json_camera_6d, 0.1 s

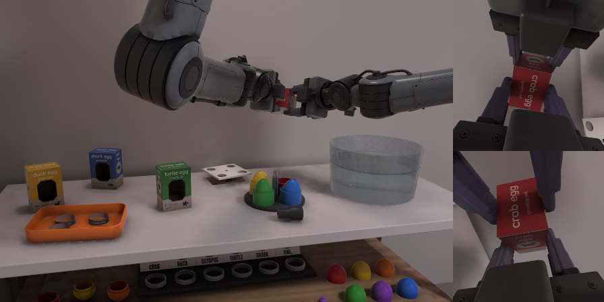R 175 -131 1111, -48 0 88, 13 -99 7, 48. L 126 -140 1072, 37 2 93, -10 100 1, 50. Base. Camera 371, 0 -97 -25
{"right": {"position": [0.175, -0.131, 1.111], "rotation": [-0.869, -0.153, -0.470, 0.134, -0.988, 0.073], "gripper": 0.048}, "left": {"position": [0.126, -0.140, 1.072], "rotation": [0.923, 0.096, -0.372, -0.098, 0.995, 0.015], "gripper": 0.050}, "base": [0.000, 0.000, 0.000]}

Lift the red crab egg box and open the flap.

{"right": {"position": [0.175, -0.128, 1.112], "rotation": [-0.862, -0.202, -0.464, 0.155, -0.978, 0.137], "gripper": 0.044}, "left": {"position": [0.125, -0.139, 1.070], "rotation": [0.923, 0.099, -0.371, -0.075, 0.994, 0.079], "gripper": 0.049}, "base": [0.000, 0.000, 0.000]}
